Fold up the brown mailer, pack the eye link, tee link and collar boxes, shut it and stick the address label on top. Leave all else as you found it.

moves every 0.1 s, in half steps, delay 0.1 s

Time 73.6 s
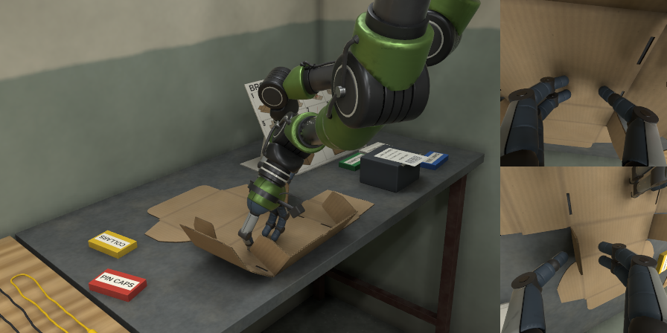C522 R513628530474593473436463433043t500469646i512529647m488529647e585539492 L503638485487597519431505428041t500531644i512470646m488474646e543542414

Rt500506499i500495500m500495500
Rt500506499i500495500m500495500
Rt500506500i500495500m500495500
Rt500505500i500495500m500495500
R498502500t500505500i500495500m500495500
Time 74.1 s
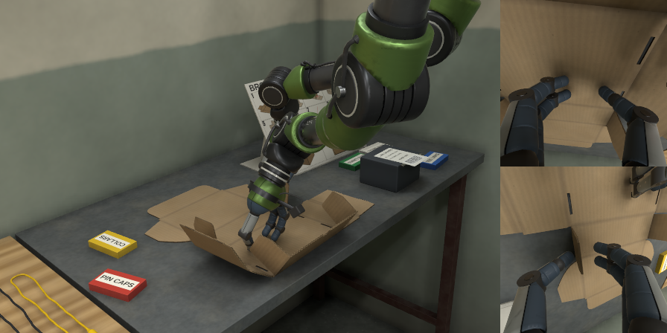C522 R514628530474593473436463432025t500479646i512521647m488521647e586539492 L503638485487597519431505428041t500531644i512470645m488474646e543542414

Rt500505500i500495500m500495500
Rt500505500i500495500m500495500
Rt500505500i500495500m500495500
Rt500505500i500495500m500495500
Rt500505500i500495500m500495500
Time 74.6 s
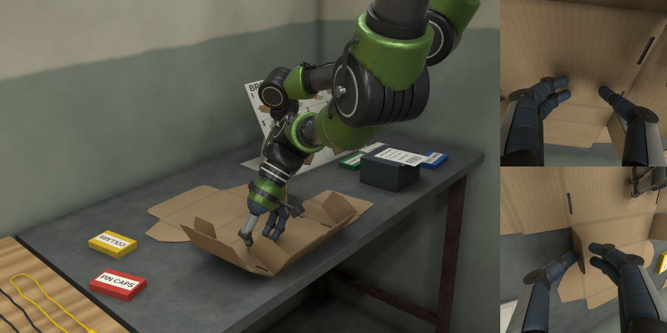C522 R514628530474593473436463432012t500485646i512515647m488515647e585539492 L503638485487597519431505428041t500531644i512470645m488474646e543542414

Rt500505500i500495500m500495500
Rt500505500i500495500m500495500
Rt500505500i500495500m500495500
Rt500505500i500494500m500495500
Rt500502499i500499499m500499499
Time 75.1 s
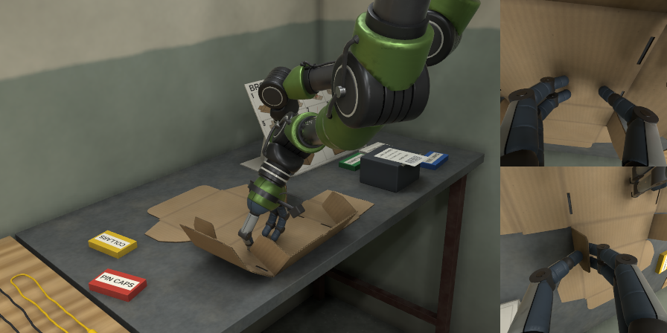C522 R514628530474593473436463432001t500491647i512509648m488509647e585539492 L503638485487597519431505428041t500531644i512470645m488474646e543542414

Rt500505497i500496498m500497498
Rt500509496i500494497m500494497
R500500500500500502500t500510495i500492497m500492497
R505496495509500510500
R513494487519500520500i500492497
R520490479527500528500
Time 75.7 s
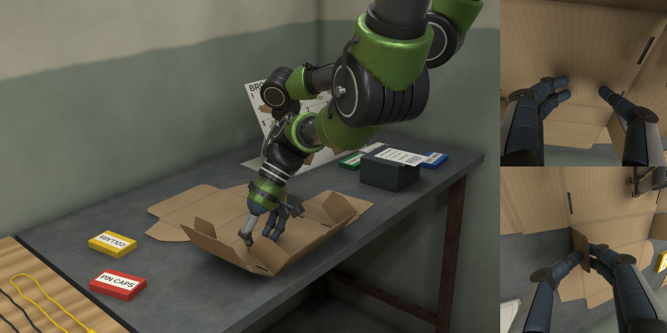C522 R514628529470593477438463431000t500492645i512508647m488508647e590541489 L503638485487597519431505428041t500531644i512470645m488474646e543542414

R525490475530500532500
R527492475531500534500
R527494475531500534500
R528496473527500528500
R532500470522500521500
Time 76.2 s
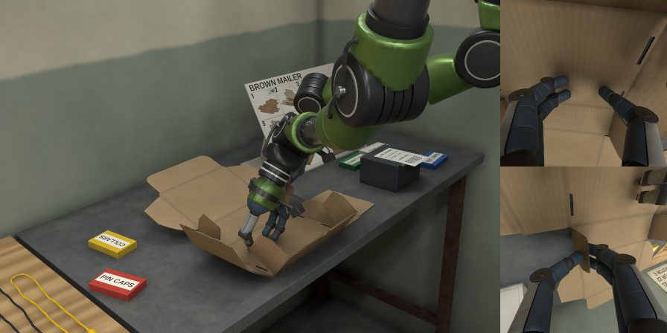C522 R519626525448586497447465423000t500491645i512508647m488508646e611547476 L503638485487597519430505428041t500531644i512470645m488474646e543542414

R531504468514500515500
R532508470509500510500
R530512470503500503500
R530518472497500497500
R528522473492500494500
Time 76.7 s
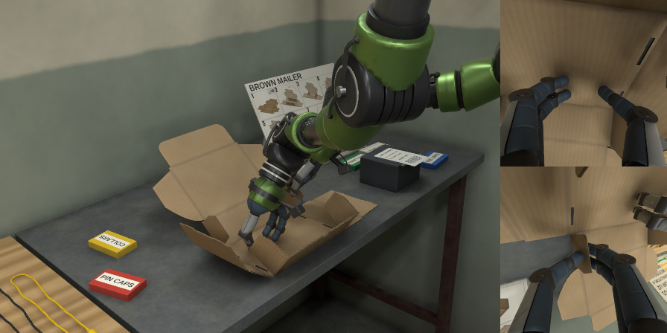C522 R524626520442581503449467420000t500492645i512508647m488508646e622548470 L503638485487597519430505428041t500530644i512471645m488474646e543542414

R528526473492500492500
R527530475491500490500t500508497i500491495
R523534478491500490500
R520538481491500490500
R519538483492498492500
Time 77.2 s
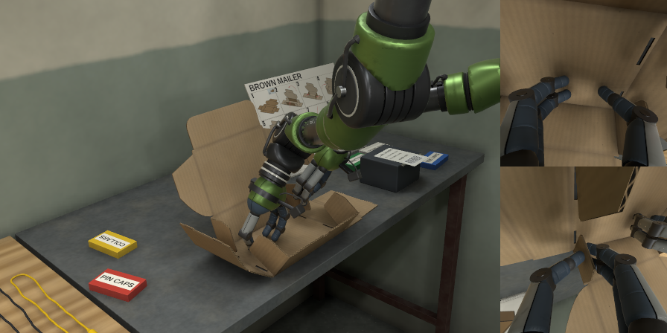C522 R530632515447585499447466422000t500494644i512510647m488509647e623548470 L503638485487597519430505428041t500530644i512471645m488474646e543542414

R513530487492498494500
Rt500505498i500488494m500491496
R503512497497500497500
hold
hold
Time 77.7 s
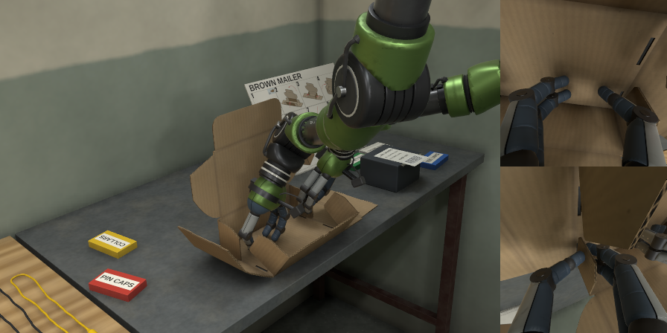C522 R531634514448585497447465423000t500494644i512509647m488508646e623548470 L503638485487597519430505428041t500530644i512471645m488474646e543542414

hold
L505492495t500498501i500502501m500499500
L508458490t500507503i500493503m500490502
R501508498 L513424485t500524504i500475503m500472503
Rt500504499i500488494 L515398484t500533501i500467500m500461500
L516394482t500532498i500469498m500468498
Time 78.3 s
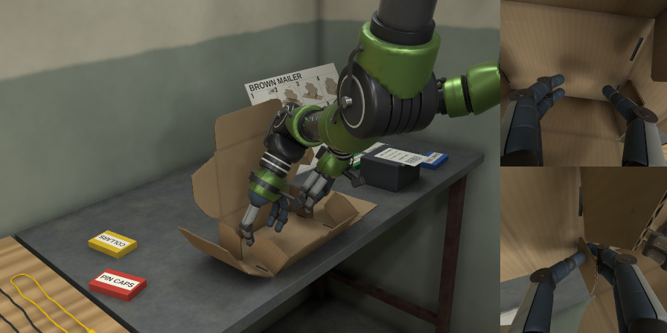C522 R531634514448586497447465423000t500494643i512509647m488509646e624548470 L505629483488597520430506429081t500550648i512451649m488450649e546545406

L511396479501496498500
L489404455508480492500
L464410426517462484500
L446422404523446478500t500501500m500499500
L442432395525438477500i500499500
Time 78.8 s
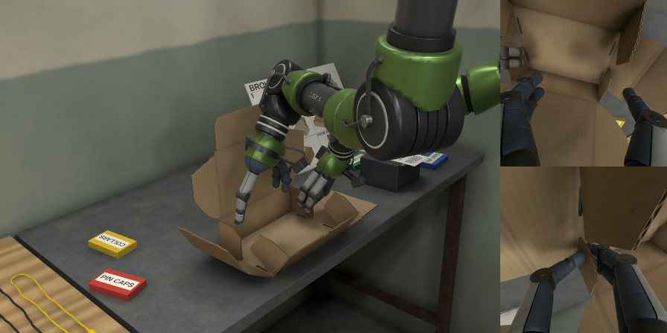C522 R531634514448586497447465423000t500494643i512509647m488509646e623548470 L501608473491596527445518419119t500569645i512433647m488432646e549547393

L442448397524432480500
L445464400522430482500
L445482402519430485500
L448498404517430486500
Rt500504499i500487493 L452516405517430486500
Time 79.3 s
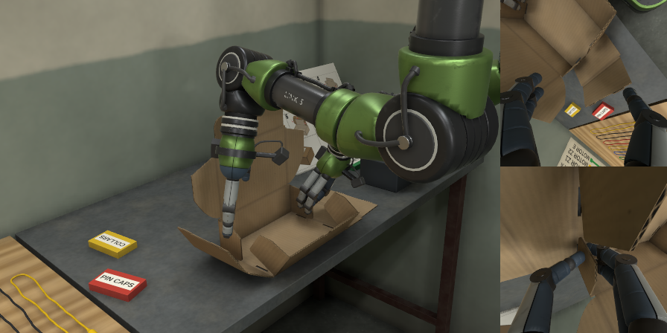C522 R531634513448586497447465423000t500494643i512509647m488508646e623548470 L489601452488592538494537407120t500569645i512432646m488432646e554548382

L457532408517430486500
L463552416515432486500
L471566425515432484500
L479578439513436487500
L488584451511444485500
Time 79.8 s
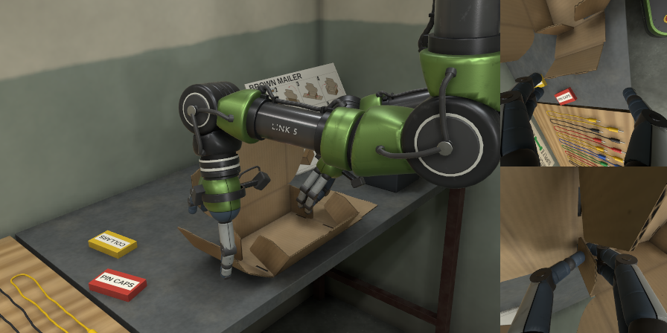C522 R531634513448586497447465423000t500494644i512509647m488508646e623548470 L481612434478589540543546422120t500569645i512432646m488432646e558548380

L497574472506464482500
L503560489503482479500
L504546501503496477500
L507540502502500475500
L504528501
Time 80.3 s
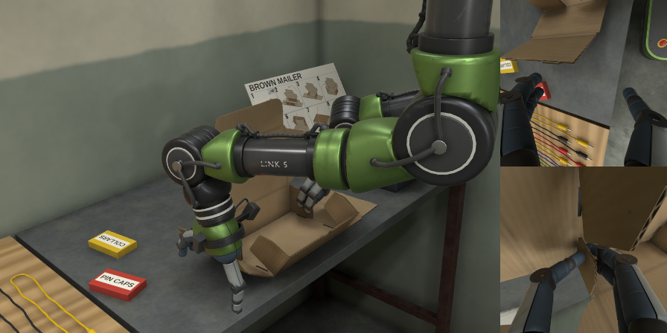C522 R531634513448586497447465423000t500494644i512509647m488508646e623548470 L481626431487591540562539432120t500569645i512432646m488432646e553548383

L504514501
hold
hold
hold
L518504514
L534508529
